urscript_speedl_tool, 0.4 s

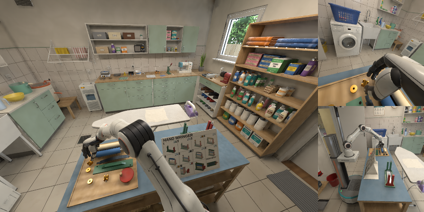R -504 729 465, -17 94 -30, -87 0 49, 31, tips 21 41 177, 34 93 178, 9 93 178, -14 57 94, -30 56 85. Base. Camera 816, 0 53 85, 100 0 0

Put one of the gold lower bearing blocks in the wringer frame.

speedl(in_tool([0.008, 0.016, 0.041, 0.02, 0.00, -0.03]), a=5)
rq_move(198)
set_thumb([0.000, 0.000, 0.000])
set_index([0.000, 0.000, 0.000])
set_middle([0.000, 0.000, 0.000])
set_ring([0.000, 0.000, 0.000])
set_little([0.000, 0.000, 0.000])
set_base([0.000, 0.000, 0.000])
